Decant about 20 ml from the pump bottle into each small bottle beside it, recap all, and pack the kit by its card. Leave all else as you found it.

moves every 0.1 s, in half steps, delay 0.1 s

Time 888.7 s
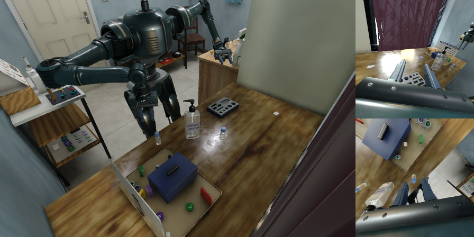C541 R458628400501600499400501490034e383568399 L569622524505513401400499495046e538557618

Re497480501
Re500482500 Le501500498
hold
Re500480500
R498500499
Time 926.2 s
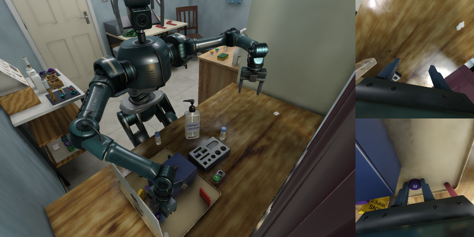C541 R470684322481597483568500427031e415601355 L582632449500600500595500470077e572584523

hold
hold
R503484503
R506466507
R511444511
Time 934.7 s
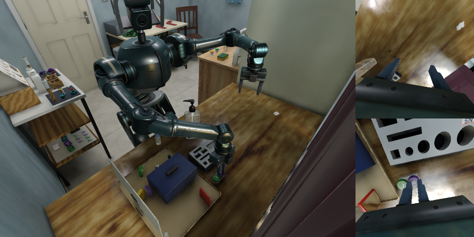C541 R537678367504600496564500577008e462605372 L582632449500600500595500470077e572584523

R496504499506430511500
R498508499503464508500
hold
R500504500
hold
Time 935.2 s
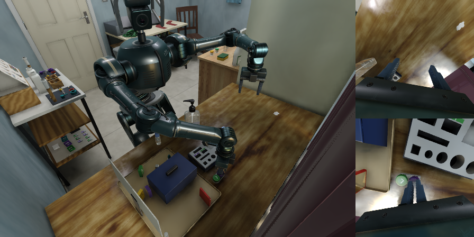C541 R537679367500600500536500593008e464606375 L582632449500600500595500470077e572584523

hold
hold
R500502500
R500508500
R500514500
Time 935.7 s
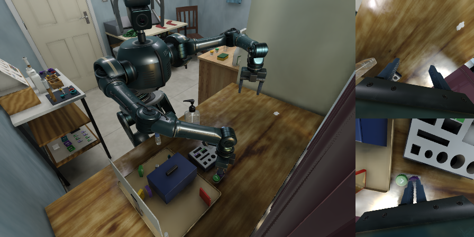C541 R537680367500600500536500593008e465606375 L582632449500600500595500470077e572584523

R500516500
R500520500
R500524500500500500500
R500526500500522500500
R500528500500558500500
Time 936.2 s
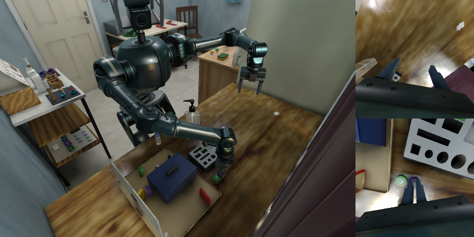C541 R537680367500600500546500589008e465607375 L582631449500600500595500470077e572584523

R500530500500588500500
R498530499500600500500
R498528499500600500500
R497528501500600500500
R497530501498600499500
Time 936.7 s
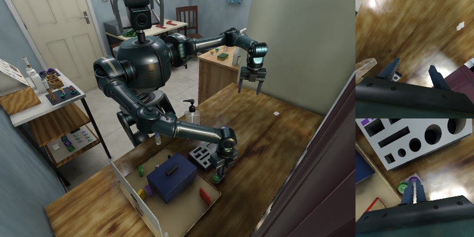C541 R537680367500600500595500530008e465607375 L582631449500600500595500470077e572584523

R497530501500600500500
R497530501500602500500
R497530503500600500500
R497530503500598500500
R497530503500600500500
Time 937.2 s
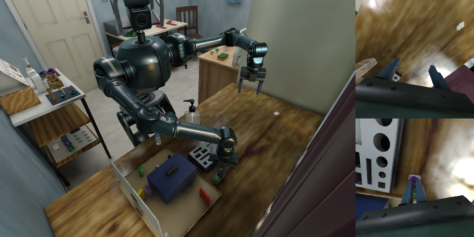C541 R537680366501600500584499445008e465607375 L582631449500600500595500470077e572584523

R497530503500600500500
R496530505500600500500
R498530506502600501500
R498530506502600501500
R498530506500600500500
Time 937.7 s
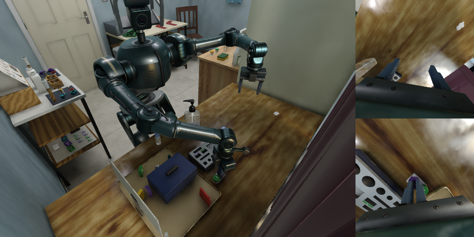C541 R537680366500600500501500400008e465608376 L582631449500600500595500470077e572584523

R498530506500600500500
R500530506501600498500
R500532506501600498500
R500530506501598498500
R500530506502578501500
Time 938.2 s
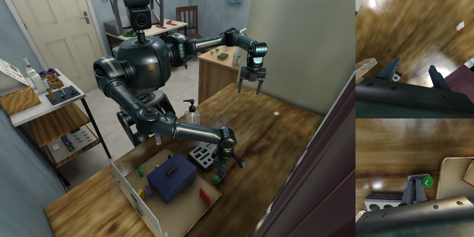C541 R537680366501600499429500430008e464608375 L582631449500600500595500470077e572584523

R500530504502552501500
R500530504502538501500
R500530504500532500500
R500530504500532500500
R500532504500532500500
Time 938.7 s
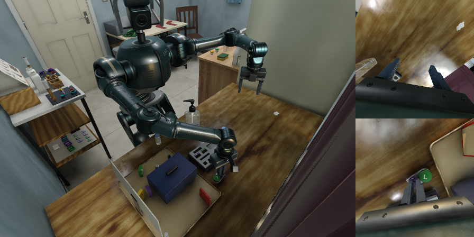C541 R537680366500600499408500461008e465608375 L582631449500600500595500470077e572584523

R500530504502536501500
R500530504501554498500
R500530504501578498500
R499532504500594500500
R499530502500600500500
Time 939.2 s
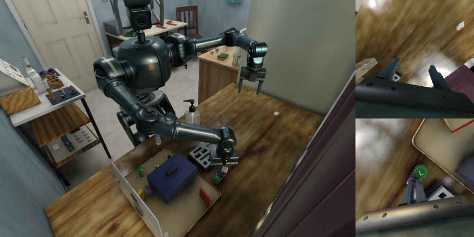C541 R537680367500600500403500525008e465608375 L582631449500600500595500470077e572584523

R499530502500602500500
R499530502500600500500
R501504498500492500500
hold
hold
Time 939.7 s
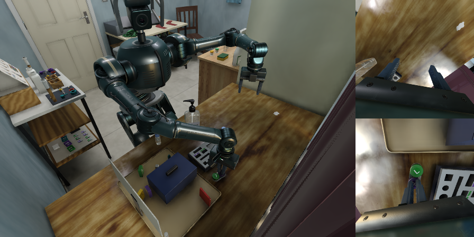C541 R538680367501600500412501547009e465608375 L582632449500600500595500470077e572584523

hold
hold
R494482498
R491464495500502500512
R493466495500514500500
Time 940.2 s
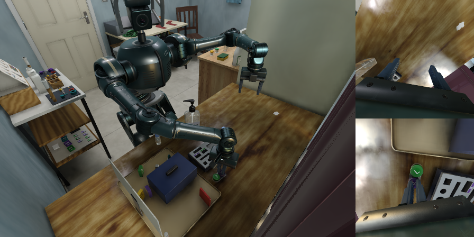C541 R537677366501600500412501547014e463606374 L582631449500600500595500470077e572584523

R493486495499526502518
R494498498499532502500
R493500495500534500514
R491500496500534500500
R491500496500534500515
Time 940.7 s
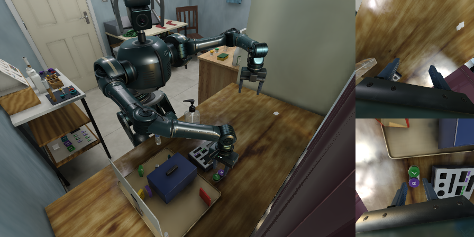C541 R535675365500600500427500569043e462605372 L582631449500600500595500470077e572584523

R491502495500534500500
R491502495502530501500
R494502498502518501500
R498502499500508500500
hold
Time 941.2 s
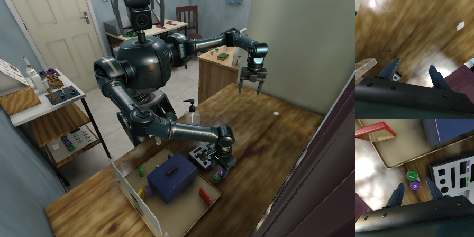C541 R533675364500600500444499583056e460605371 L582632449500600500595500470077e572584523

hold
R502512501500492500500
R504524500500488500500
R504534500500490500500
R504534500
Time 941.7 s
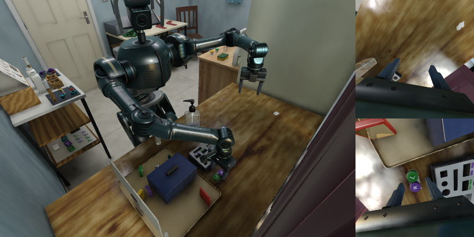C541 R534679364500600500439500579056e461608372 L582632449500600500595500470077e572584523

R502524501
hold
hold
R501500498500500500470
R501500498
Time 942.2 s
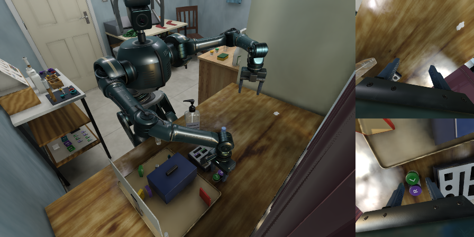C541 R534682364500600500439500579054e462609373 L582632449500600500595500470077e572584523

hold
hold
hold
hold
hold
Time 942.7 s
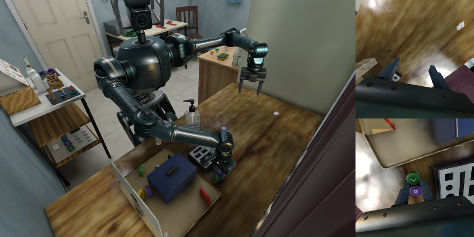C541 R534682364500600500439500579028e462609374 L582632449500600500595500470077e572584523

R500500500500500500497
hold
hold
hold
hold
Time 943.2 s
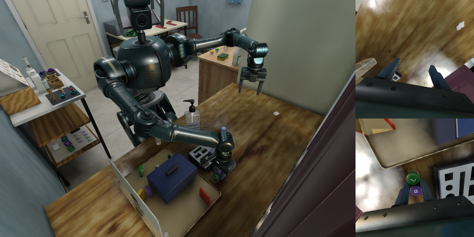C541 R534682364500600500439500579028e462609374 L582632449500600500595500470077e572584523

R500482500
R499462502
R500446504
R500446511500494500500
R501458520500464500500
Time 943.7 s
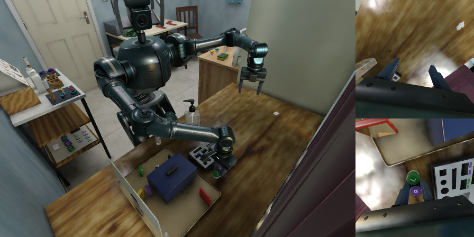C541 R534673365500600500438500578028e461604371 L582632449500600500595500470077e572584523

R500478528500430500500
R500492534502412501500
R498500538501408503500
R499502542501408503500
R501502543500410500500
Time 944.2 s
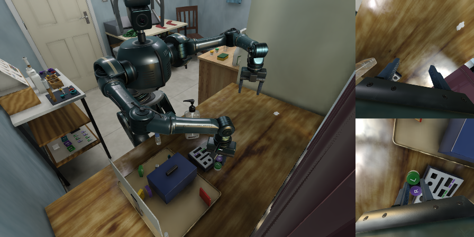C541 R534670374500600500401500517028e460603371 L582632449500600500595500470077e572584523

R501500543500410500500
R499500542502410501500
R499500542502410501500
R501502543502408501500
R501500543500410500500
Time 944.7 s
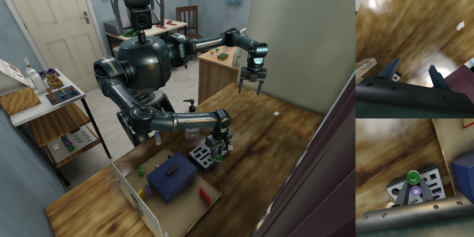C541 R534670385500600500421500439028e461602371 L582632449500600500595500470077e572584523

R501500543500410500500
R499500542502408501500
R500502540501408503500
R501502543499408502500
R501500543500410500500
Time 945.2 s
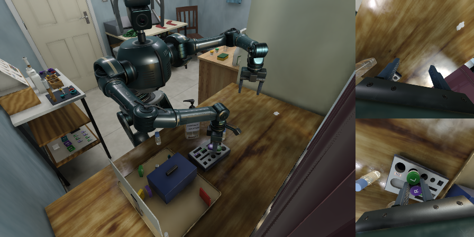C541 R534670398500600500500500400028e464602374 L582632449500600500595500470077e572584523

R500500540502410501500
R500502539502412501500
R501512537502424501500
R500520528500442500500
R499516515500468500500
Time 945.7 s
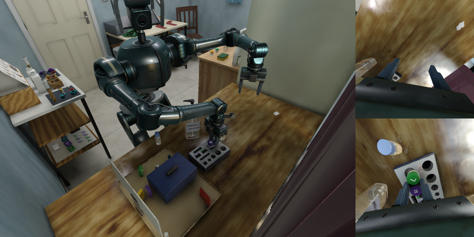C541 R534672406500600500558500419028e467603376 L582632449500600500595500470077e572584523

hold
R500502500
hold
hold
hold
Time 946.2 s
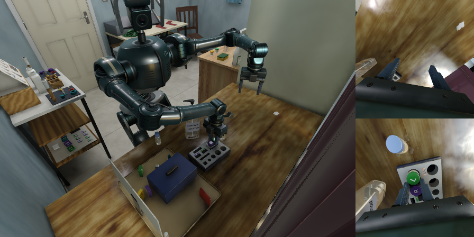C541 R534674407500600500562500422028e467604376 L582632449500600500595500470077e572584523

hold
hold
R501502498
R501506498
R500512500
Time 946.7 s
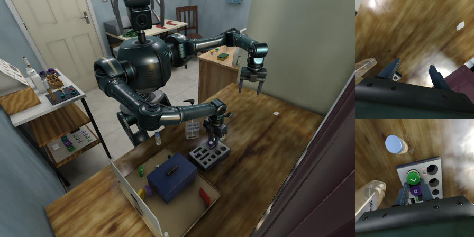C541 R534674407500600500562500422028e467604377 L582632449500600500595500470077e572584523

R500512500
R500512500
R500512500
R500510500
R500500500
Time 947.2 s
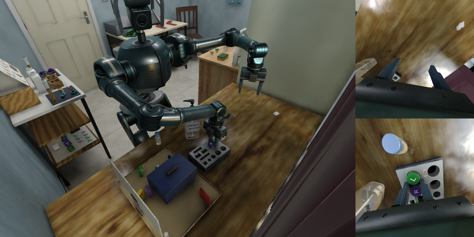C541 R534676407500600500562500422028e467605377 L582631449500600500595500470077e572584523

hold
hold
hold
hold
hold
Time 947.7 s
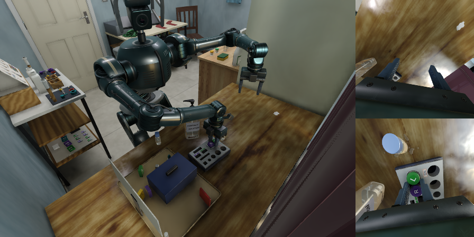C541 R534676407500600500562500422028e467605377 L582632449500600500595500470077e572584523

R500502500
R500506500500498500507
hold
R500504500500500500500
hold
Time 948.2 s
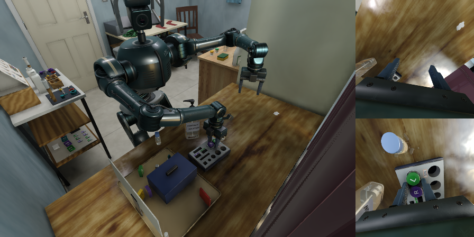C541 R534677407500600500563500422035e467605377 L582632449500600500595500470077e572584523

R500494500
R500470500
R500442500
R497422497
R486420492500502500500
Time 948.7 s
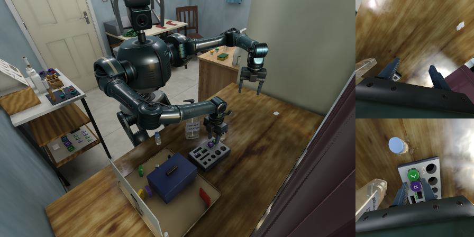C541 R534667407500600500563500422035e466600375 L582632449500600500595500470077e572584523

R452444480504516495500
R417478464508530490497
R396498454509536488500
R392506452507538488500
R394508453507538488500
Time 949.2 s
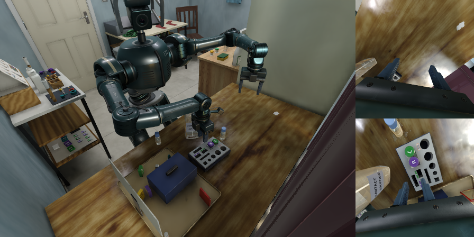C541 R514659397510599504542499409032e443597360 L582632449500600500595500470077e572584523

R392508452507536488500
R393508450505536487500
R394508451503536486497
R394506451503536486500
R393506450501536487500
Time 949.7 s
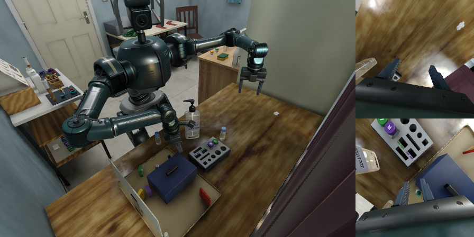C541 R486661385524597502510500401029e404599356 L582632449500600500595500470077e572584523

R393506449501536487500
R397508450501536487500
R415518459500530489500
R440526471498520493497
R468520483499510497497
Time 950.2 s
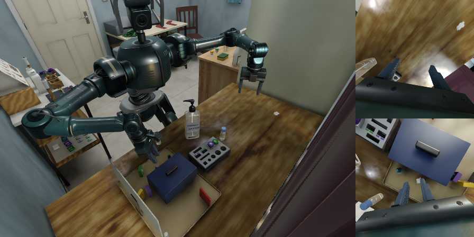C541 R463665373533594494483500401026e372597367 L582632449500600500595500470077e572584523

hold
hold
hold
hold
hold
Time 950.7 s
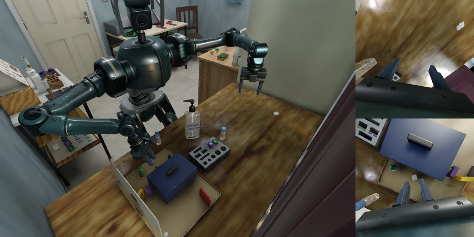C541 R462666373533594493481500402026e371597368 L582632449500600500595500470077e572584523

R503512499501496498500
R505524498501492498500
R507532498
R510534497500498500497
R511534498500500500496
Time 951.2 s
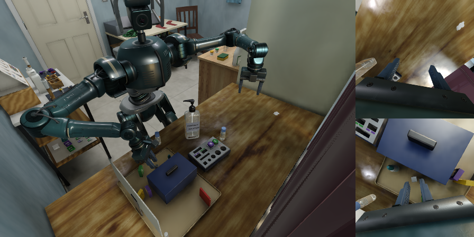C541 R463672372534594495485500401025e373599367 L582632449500600500595500470077e572584523

R511532498e522504487
R506520500
R503506499
hold
R500500500500500500497
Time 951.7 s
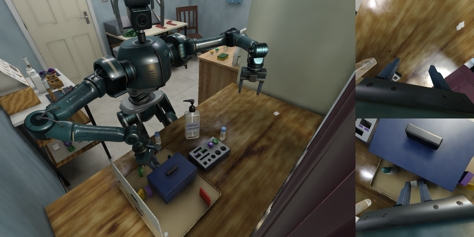C541 R465676372534594495485500401022e376599365 L582632449500600500595500470077e572583523

R500500500500500500496
hold
R500498500500500500497
hold
R500500500500500500497
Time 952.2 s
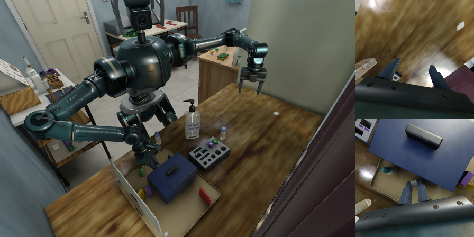C541 R465676372534594495485500401015e376599365 L582632449500600500595500470077e572584523

hold
hold
R500500500500500500496
R500500500500500500509
hold
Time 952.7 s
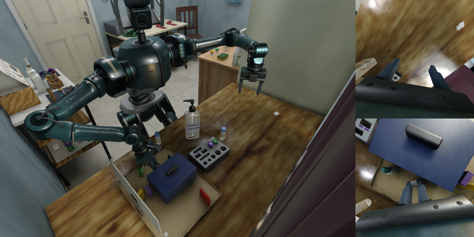C541 R465676372534594495485500401015e376599365 L582632449500600500595500470077e572584523

hold
hold
hold
R500464500
R503426499
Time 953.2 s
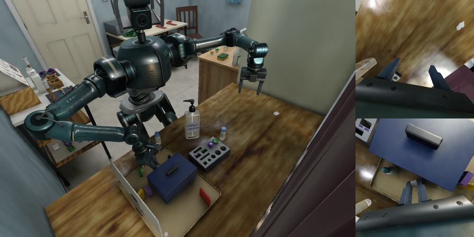C541 R465674372534594495485500401015e375599365 L582632449500600500595500470077e572584523

R506400500
R518402503500496500500
R554432505500478500500
R589468508500460500500
R612492511500452500500
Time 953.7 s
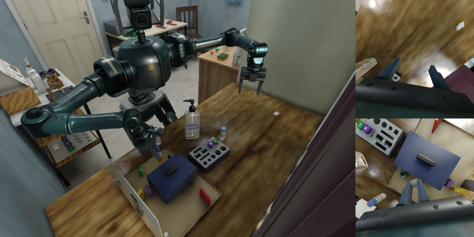C541 R475654373534594500499500400015e382596362 L582632449500600500595500470077e572584523

R615498512500450500500e625502460
R615500512500452500500e623496470
R613500511499452497500
R615502512499452497500
R609506512500454500500
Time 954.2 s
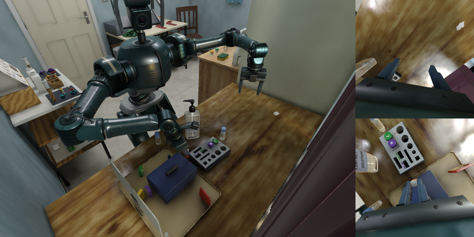C541 R505654376531594515543500410015e414596355 L582632449500600500595500470077e572584523

R593526510500460500500
R573548506501468498500
R540564502499482497500
R515564501
R500542500
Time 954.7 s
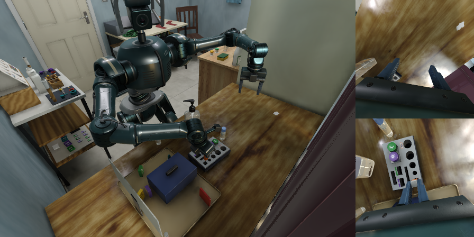C541 R521666378527594522563500422015e432603358 L582632449500600500595500470077e572584523

R498516499500500500500
hold
hold
hold
R499498497
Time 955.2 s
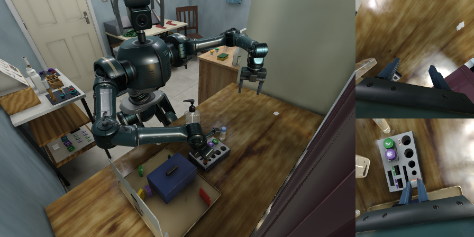C541 R521668378527594522563500422015e432605358 L582632449500600500595500470077e572584523

R498500495
R499504497
R500510500
R500512500
R500512500
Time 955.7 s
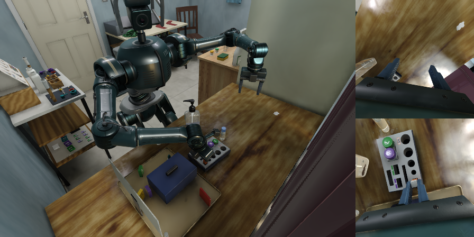C541 R521669378527594522563500422015e432605358 L582632449500600500595500470077e572584523

R500512500
R500512500
R500512500
R499512502
R500512500
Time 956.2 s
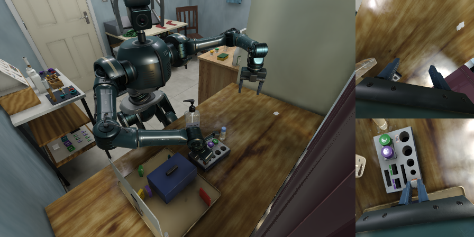C541 R521672378527594522563500422015e432607358 L582632449500600500595500470077e572584523

R500512500
R500508500
R500504500
hold
hold
